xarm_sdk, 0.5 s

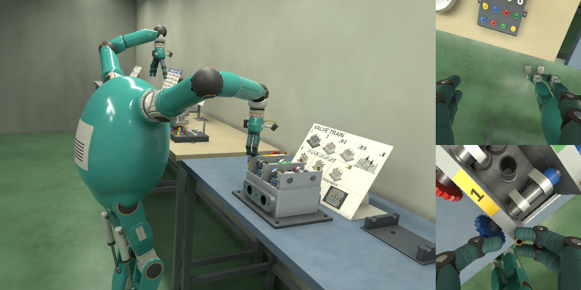R 292 -464 1033, 1 -1 -100, -79 -62 0, 14, tips 0 -16 129, 12 15 131, -12 15 131. L 339 428 1255, 0 0 -100, 0 -100 0, 126, tips 0 75 145, 12 -74 147, -12 -74 147. Base. Camera -639 -1468 1400, 58 77 -24, 81 -59 7
right.set_servo_cartesian([291.8, -463.5, 1033.5, -179.8, -0.9, -51.9])
right.set_gripper_position(93)
right.move_thumb(0.0, -15.7, 129.1)
right.move_index(11.5, 15.0, 130.8)
right.move_middle(-11.5, 15.5, 130.7)
left.set_servo_cartesian([339.0, 428.1, 1255.2, 180.0, -0.1, 0.0])
left.set_gripper_position(850)
left.move_thumb(0.0, 75.1, 145.5)
left.move_index(11.5, -74.0, 146.5)
left.move_middle(-11.5, -74.0, 146.5)
base.move(0.0, 0.0, 0.0)

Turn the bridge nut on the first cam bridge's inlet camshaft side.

right.set_servo_cartesian([279.9, -484.3, 1033.1, -180.0, -0.2, -51.9])
right.move_thumb(0.0, -15.8, 129.1)
right.move_index(11.5, 15.4, 131.0)
right.move_middle(-11.5, 14.9, 130.9)
left.set_servo_cartesian([337.1, 429.5, 1255.4, 179.9, -0.2, 0.0])
base.move(-0.3, 0.4, 0.0)
